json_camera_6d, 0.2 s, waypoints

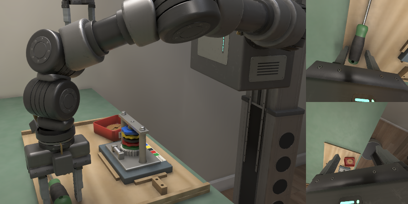R -257 -269 1088, 0 96 30, 49 -26 83, 110. L -178 192 607, 0 95 30, 87 -15 47, 50. Camera 1239, 0 -95 -30
{"right": {"position": [-0.257, -0.269, 1.088], "rotation": [-0.870, -0.148, 0.470, 0.493, -0.257, 0.831], "gripper": 0.110}, "left": {"position": [-0.178, 0.192, 0.607], "rotation": [-0.493, -0.263, 0.830, 0.870, -0.151, 0.469], "gripper": 0.050}}

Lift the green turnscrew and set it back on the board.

{"right": {"position": [-0.257, -0.269, 1.088], "rotation": [-0.870, -0.147, 0.470, 0.493, -0.257, 0.831], "gripper": 0.110}, "left": {"position": [-0.179, 0.182, 0.604], "rotation": [-0.493, -0.263, 0.830, 0.870, -0.150, 0.469], "gripper": 0.050}}
